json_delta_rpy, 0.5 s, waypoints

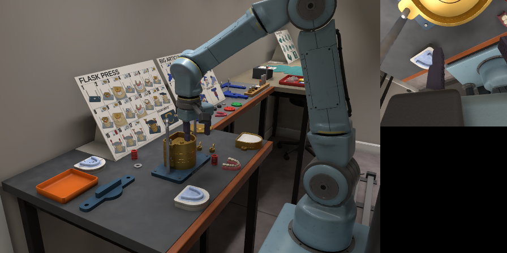R 440 49 131, 0 0 -100, -36 -93 0, 64. Camera 4 786 483, 47 -81 -35, -86 -51 0

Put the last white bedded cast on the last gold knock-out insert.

{"arm": {"position": {"x": -66.6, "y": 115.5, "z": -49.4}, "rotation": {"roll": 0.0, "pitch": 0.4, "yaw": 23.2}}}
